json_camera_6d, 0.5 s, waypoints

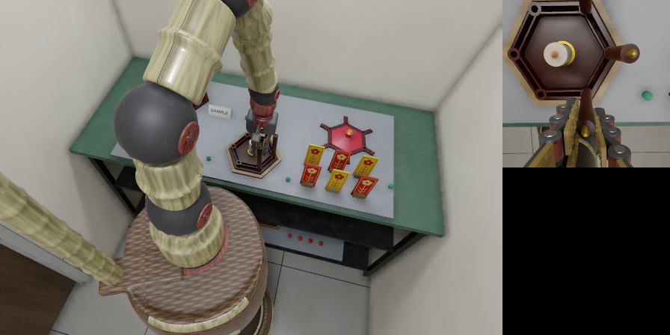R 31 -60 1085, -2 54 84, 98 18 -10, 16. Base. Camera 1039, 2 -54 -84
{"arm": {"position": [0.031, -0.060, 1.085], "rotation": [0.206, -0.823, 0.529, 0.978, 0.183, -0.097], "gripper": 0.016}, "base": [0.000, 0.000, 0.000]}

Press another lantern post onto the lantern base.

{"arm": {"position": [0.030, -0.052, 1.094], "rotation": [0.207, -0.824, 0.528, 0.978, 0.182, -0.099], "gripper": 0.000}, "base": [0.000, 0.000, 0.000]}
